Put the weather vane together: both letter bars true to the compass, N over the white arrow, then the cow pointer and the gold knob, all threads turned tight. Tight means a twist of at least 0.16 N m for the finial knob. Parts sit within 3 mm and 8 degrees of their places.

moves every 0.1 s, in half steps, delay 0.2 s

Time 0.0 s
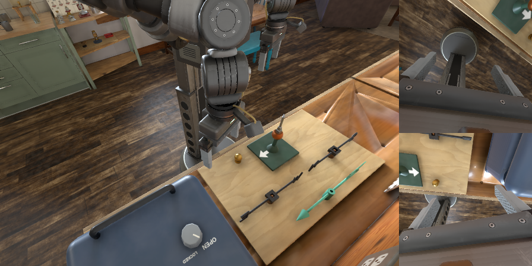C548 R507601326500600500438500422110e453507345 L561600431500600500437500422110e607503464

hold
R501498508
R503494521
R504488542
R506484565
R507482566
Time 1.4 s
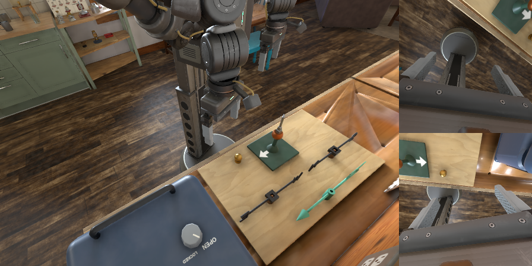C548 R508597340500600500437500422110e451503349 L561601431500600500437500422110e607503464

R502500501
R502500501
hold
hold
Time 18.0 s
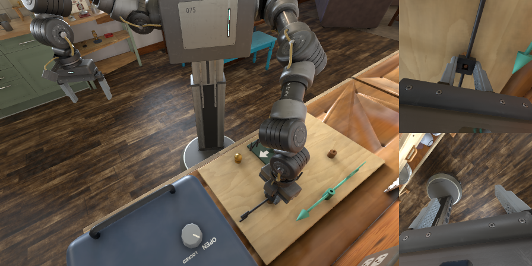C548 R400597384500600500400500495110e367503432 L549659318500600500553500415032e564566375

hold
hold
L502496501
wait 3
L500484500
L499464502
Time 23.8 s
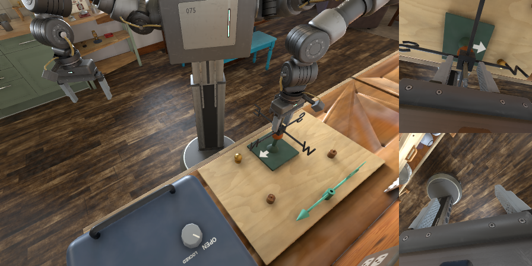C548 R400597384500600500400500495110e367503432 L564628371500600500417500445048e612525392

L555452413500424500500
L565478398500412500500e503508497
L566498394500410500500e490520484
L566516394500408500500e479534472
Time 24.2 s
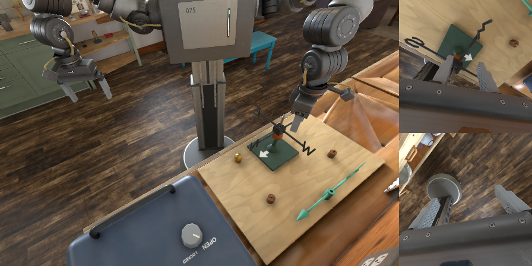C548 R400597384500600500400500495110e367503432 L574617355500600500452500412048e614522395

L565526395498408499500
L563540401498412499500
L559556406498418499500
L550580419498432499500
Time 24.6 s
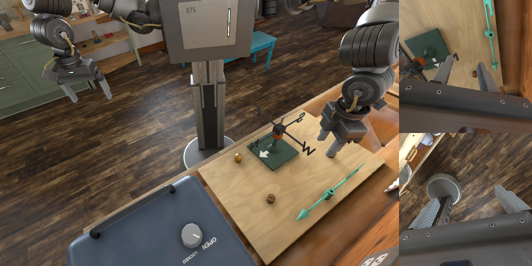C548 R400597384500600500400500495110e367503432 L588622333499600501516501401048e608531388

L537598437498448499500
L522608464498470499500e461604472
L509604486498488499500
L501580498
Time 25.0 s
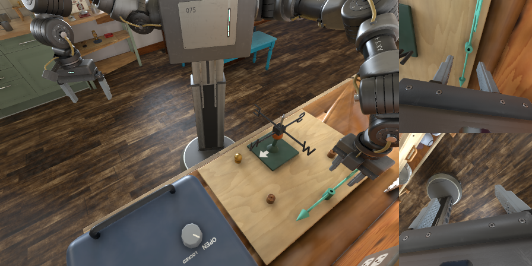C548 R400597384500600500400500495110e367503432 L596640320499600501552501415048e598551380

L500550500
L500522500
hold
hold
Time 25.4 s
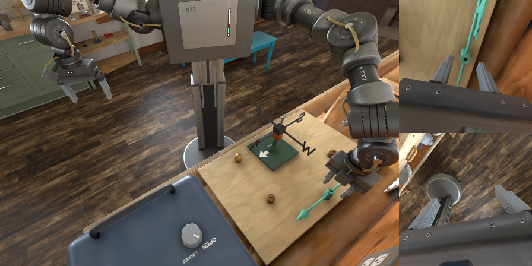C548 R400597384500600500400500495110e367503432 L596652320500600500553500415048e595560379

hold
L500510500
L499522502
L499534502
L500540500
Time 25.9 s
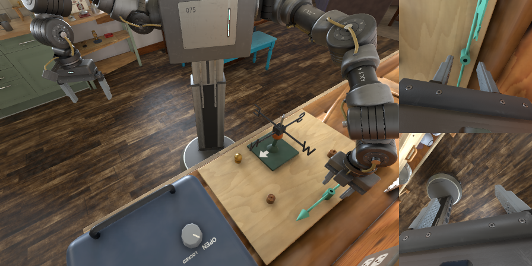C548 R400597384500600500400500495110e367503432 L596653320500600500553500415048e595562379

L502538501
L500528500498502499500
L500514500
L500504500
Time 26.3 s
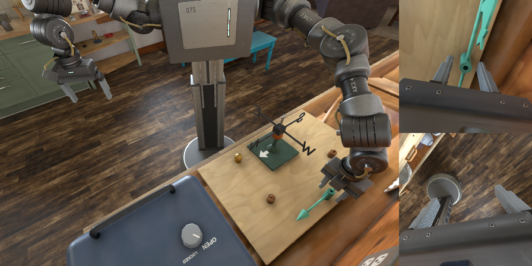C548 R400597384500600500400500495110e367503432 L596661320500600500553500415048e593567379

hold
L500500500500500500460
L500500500500500500460
L500500500500500500460
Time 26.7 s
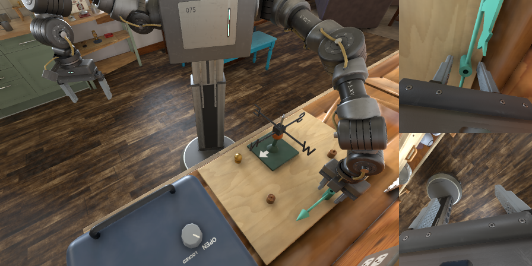C548 R400597384500600500400500495110e367503432 L596662320500600500552499415048e593568379

L500500500500500500464
hold
hold
hold
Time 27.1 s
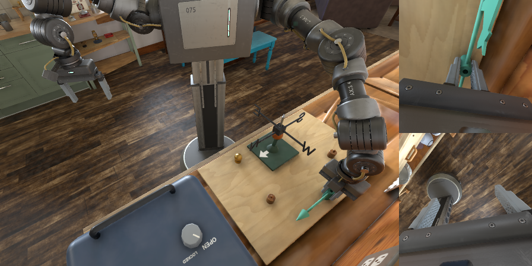C548 R400597384500600500400500495110e367503432 L596662320500600500552500415020e593568379

hold
L500484500
L500466500
L500430500
L499400504e526438503
Re500500500 L496378507500502500500e528424510
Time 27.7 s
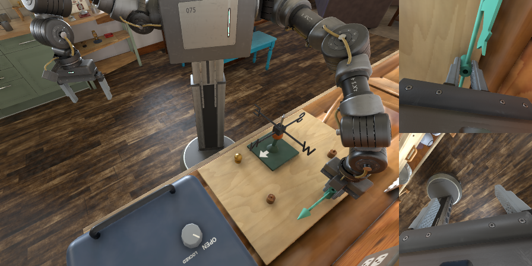C548 R400597384500600500400500495110e367503432 L596655320500600500552500415020e595562379

L490376518502506501500e531410516
L480380533503516500500e538400527
L469382550500524500500
L459400570500532500500
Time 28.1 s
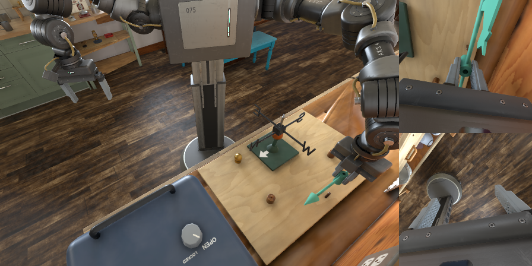C548 R400597384500600500400500495110e367503432 L594630323500600500548499412020e603544382

L450416584502538501500e545418546
L440436596502544501500e534422544
L435452605503550500500e528434542
L431468609503552500500e523454535
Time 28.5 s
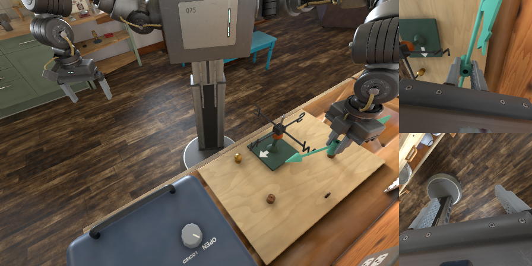C548 R400597384500600500400500495110e367503432 L584613339500600499523499403020e612527392

L431478609502552501500e516468527
L436488603502548501500e509476518
L441492594502544501500
L456498570502532501500
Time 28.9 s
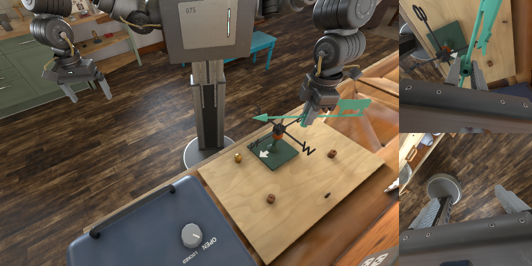C548 R400597384500600500400500495110e367503432 L570607361500600499486499401020e616519398

L471500546503522500500
L486500522503512500500
L494500508
hold
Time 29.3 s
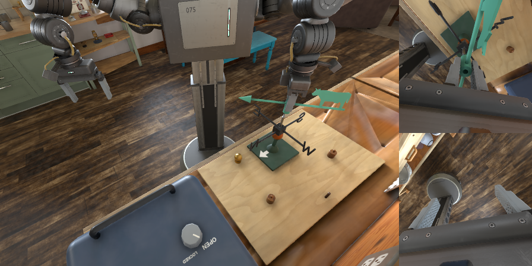C548 R400597384500600500400500495110e367503431 L564607371501600499469499405020e615517398

hold
hold
L500508503
L500518503500502500500
L502524501
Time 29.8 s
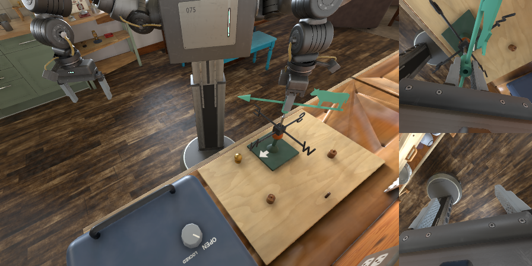C548 R400597384500600500400500495110e367503432 L564607371500600500469500405020e615518398

L501526498
L500526500
L499528502
L499534502
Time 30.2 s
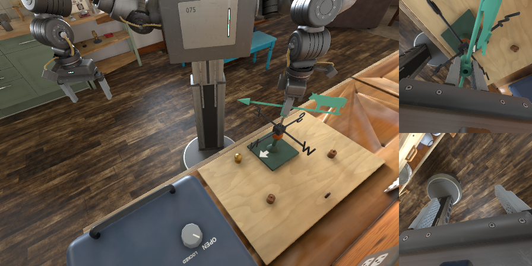C548 R400597384500600500400500495110e367503432 L564613372500600500468500405020e615521396

L499544502
L499540502
L499532502
L499524502e500514494
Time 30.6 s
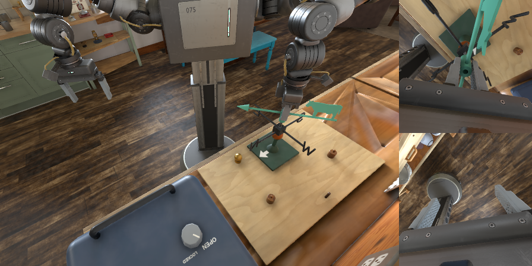C548 R400597384500600500400500495110e367503432 L564621372501600500468500405020e615527393

L499518502e498508496
L499510502e497502497
hold
hold
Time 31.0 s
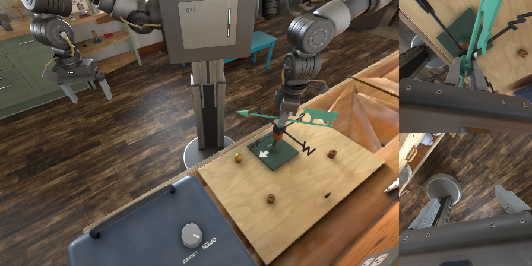C548 R400597384500600500400500495110e367503432 L564626372500600500468500405020e615529392

L499502502500500500528
hold
hold
L500500500
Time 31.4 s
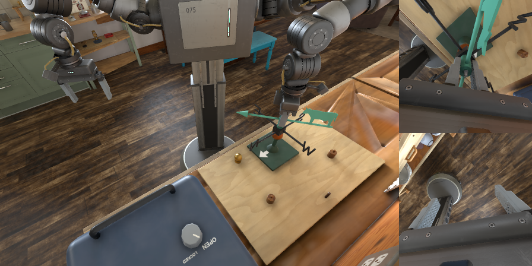C548 R400597384500600500400500495110e367503432 L564626372500600500468500405027e614529392

hold
hold
hold
hold
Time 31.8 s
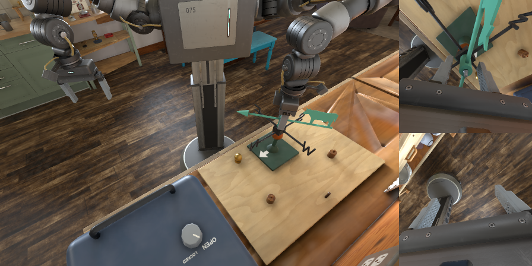C548 R400597384500600500400500495110e367503432 L564626372500600500468500405048e614529392

L500500500
hold
hold
L500486500
L498468499500496500500
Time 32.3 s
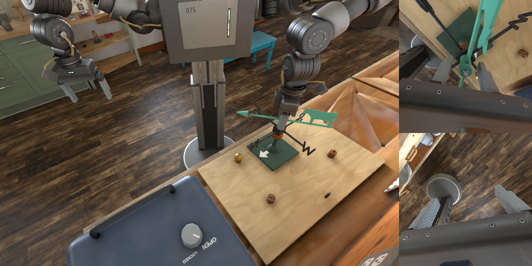C548 R400597384500600500400500495110e367503432 L564626372500600500468500405048e614529392

L490444497499480502500
L477430496499460502500
L461440491500430503500
L449466486500406503500
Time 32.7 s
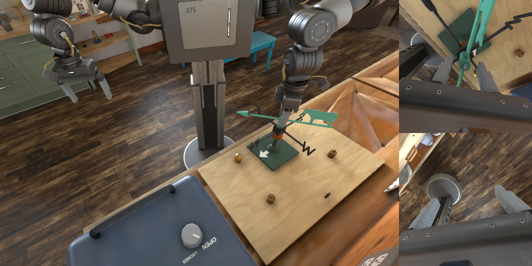C548 R400597384500600500400500495110e367503432 L562618371499600499478499403048e614523394

L443492484500394503500e454498477
L442506482500390503500e452506473
L442516482499390504500e449516470
L442522482497390503500
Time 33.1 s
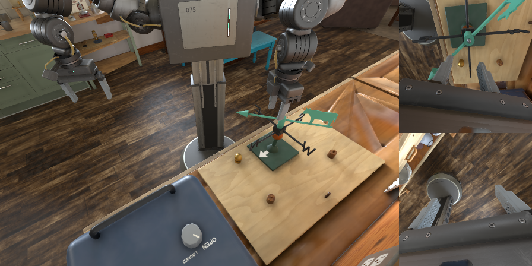C548 R400597384500600500400500495110e367503432 L552612368499600498543499410048e605522390

L443530484497390503500
L443536484496390502500e438522471
L445548482497390500500e427520472
L445560482497394500500e428536471
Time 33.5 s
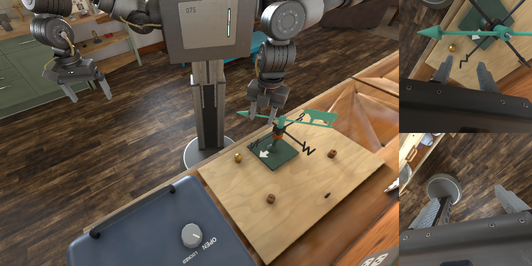C548 R400597384500600500400500495110e367503432 L540617365499600496594500467048e593527384

L450582484497404500500
L461602488496420499500
L477610493497450500500
L491604498497478500500
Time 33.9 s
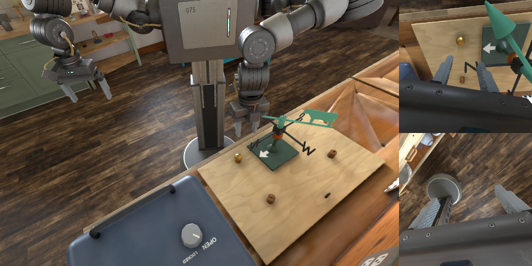C548 R399597384500600500400500495110e367503432 L529632361503600495593499538048e579539377

L500578500
L502548501
L502520501
hold
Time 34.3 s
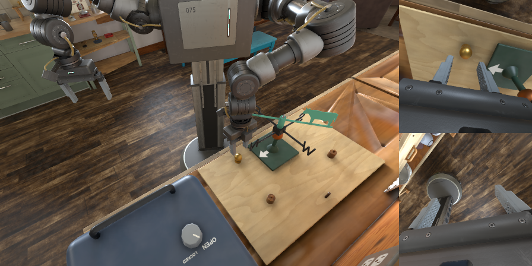C548 R400597384500600500400500495110e367503432 L527651360504600494585500552048e576553375

L500500500
hold
hold
L500508500
